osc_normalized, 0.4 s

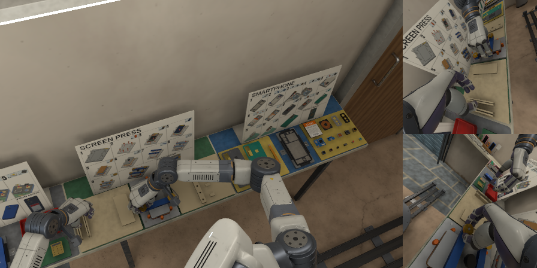R 467 60 61, 0 0 -100, -6 100 0, 20, tips 16 30 124, 23 65 125, 5 65 124, -10 40 63, -21 39 56. L 479 265 119, 0 0 -100, -57 82 0, 26, tips 15 -26 124, 24 -68 125, 7 -67 125, -10 -41 66, -21 -39 59. Base. Camera -12 158 1404, 44 -27 -86, -40 -91 8

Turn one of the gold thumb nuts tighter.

[-0.003, 0.001, -0.003, 0.011, 0.003, -0.786, 0.90, -0.005, -0.026, 0.019, 0.006, 0.011, 0.011, 0.001, -0.001, 0.008, 0.001, -0.001, -0.018, -0.002, 0.003, -0.019, 0.000, 0.000, 0.000, 0.000, 0.000, 0.000, 0.46, 0.000, 0.000, 0.000, 0.000, 0.000, 0.000, 0.000, 0.000, 0.000, 0.000, 0.000, 0.000, 0.000, 0.000, 0.000, 0.000, 0.000, 0.000]
